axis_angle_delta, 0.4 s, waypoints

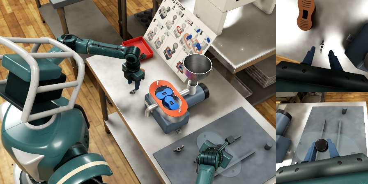R 589 -283 121, 67 24 -70, 33 -94 -1, 33. L 495 232 60, 0 -1 -100, 15 -99 1, 42. Base. Camera 23 -556 1172, 33 52 -79, 85 -53 0

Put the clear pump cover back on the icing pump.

right position: -0.6 4.7 8.4; rotation: 0.32 -0.88 0.36 0.3; gripper: 0.1
left position: 0.0 0.0 0.0
base: 0.0 0.0 0.0
